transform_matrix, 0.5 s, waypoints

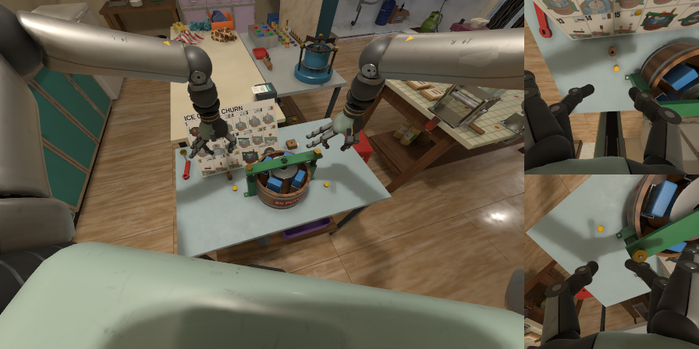R 610 -194 255, 0 0 -100, 3 100 0, 39, tips 0 -29 145, 23 100 132, 0 28 146, -23 102 130. L 545 231 236, 0 0 -100, 28 -96 0, 51, tips 0 35 145, 23 -102 129, 0 -34 146, -23 -103 129. Base. Camera 127 11 735, 55 8 -83, 14 -99 0
right matrix: -1.000 0.028 0.004 0.610 0.028 1.000 0.003 -0.194 -0.004 0.003 -1.000 0.255; gripper: 0.039; thumb: 0.000 -0.029 0.145; index: 0.023 0.100 0.132; middle: 0.000 0.028 0.146; ring: -0.023 0.102 0.130
left matrix: 0.961 0.276 -0.004 0.545 0.276 -0.961 -0.005 0.231 -0.005 0.004 -1.000 0.236; gripper: 0.051; thumb: 0.000 0.035 0.145; index: 0.023 -0.102 0.129; middle: 0.000 -0.034 0.146; ring: -0.023 -0.103 0.129
base: 0.000 0.000 0.000

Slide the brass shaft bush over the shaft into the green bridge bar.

right matrix: -0.866 -0.500 0.004 0.599 -0.500 0.866 0.001 -0.262 -0.004 -0.001 -1.000 0.260; thumb: 0.000 -0.030 0.145; index: 0.023 0.103 0.128; ring: -0.023 0.103 0.129
left matrix: 0.954 0.298 0.016 0.579 0.298 -0.954 0.008 0.421 0.017 -0.003 -1.000 0.206; thumb: 0.000 0.036 0.145; index: 0.023 -0.103 0.129; middle: 0.000 -0.035 0.146
